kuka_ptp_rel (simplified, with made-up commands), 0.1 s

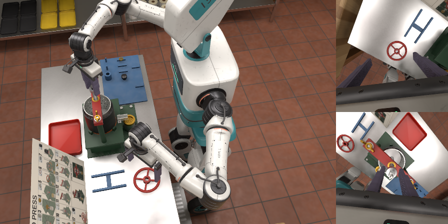R joints 117 12 -98 73 116 -96 27, 488 -38 325, 0 0 -100, 55 -83 0, 42. L joints 104 74 -92 128 100 -96 -87, 340 300 205, 0 0 -100, 62 -79 0, 128. Torso joints 389. Base. Camera 387 879 1409, -13 -56 -82, -98 22 1

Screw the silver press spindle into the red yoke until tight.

R: PTP_REL {A1 -1.06, A2 0.11, A3 1.68, A4 -0.17, A5 -1.32, A6 -0.97, A7 -11.01}
